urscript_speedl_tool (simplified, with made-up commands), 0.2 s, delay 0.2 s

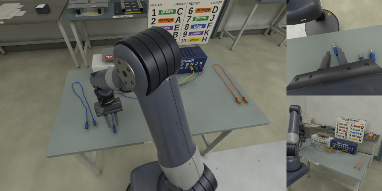R -132 589 317, 11 93 -34, -95 0 -31, 25. Base. Head -9 50. Camera 648, 1 77 64, 100 -1 0

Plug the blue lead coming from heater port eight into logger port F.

speedl(in_tool([-0.016, 0.006, 0.038, 0.01, -0.03, -0.03]), a=5)
rq_move(196)
set_base([0.000, 0.000, 0.00])
set_head([0.00, 0.00])
